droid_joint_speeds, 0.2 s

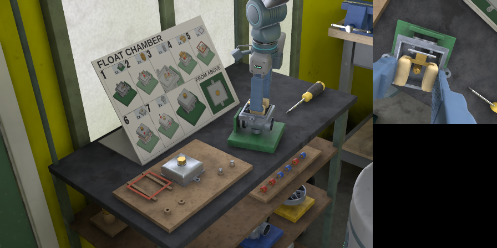R joints 30 37 106 -3 33 142, 506 -289 119, 5 -7 -100, 17 -98 7, 54. Torso joints 262. Base. Camera 19 759 745, 50 -69 -52, -83 -55 -7

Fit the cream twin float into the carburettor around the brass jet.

[0.00, 0.06, 0.00, 0.00, -0.06, 0.00, 0.43, 0.000, 0.000, 0.000, 0.00]
